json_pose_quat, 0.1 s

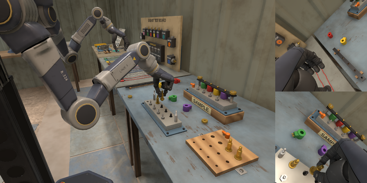R 517 -76 101, 0 -1 -100, 100 6 0, 1, tips 15 35 124, 16 56 126, 7 45 63, -10 42 56, -22 41 51. L 439 347 250, 0 0 -100, -98 18 0, 39, tips 15 -20 124, 21 -75 125, 4 -74 125, -12 -75 122, -27 -77 109. Base. Camera 204 -688 425, 28 87 -41, 94 -33 -5
{"right": {"position": [0.517, -0.076, 0.101], "rotation": [0.003, 0.686, 0.728, -0.002], "gripper": 0.001, "thumb": [0.015, 0.035, 0.124], "index": [0.016, 0.056, 0.126], "middle": [0.007, 0.045, 0.063], "ring": [-0.010, 0.042, 0.056], "little": [-0.022, 0.041, 0.051]}, "left": {"position": [0.439, 0.347, 0.250], "rotation": [0.001, -0.641, 0.768, 0.001], "gripper": 0.039, "thumb": [0.015, -0.020, 0.124], "index": [0.021, -0.075, 0.125], "middle": [0.004, -0.074, 0.125], "ring": [-0.012, -0.075, 0.122], "little": [-0.027, -0.077, 0.109]}, "base": [0.000, 0.000, 0.000]}

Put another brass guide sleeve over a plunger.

{"right": {"position": [0.517, -0.073, 0.100], "rotation": [0.001, 0.685, 0.728, -0.001], "thumb": [0.017, 0.049, 0.120], "index": [0.019, 0.041, 0.121], "little": [-0.021, 0.041, 0.052]}, "left": {"position": [0.439, 0.347, 0.251], "little": [-0.027, -0.078, 0.109]}}
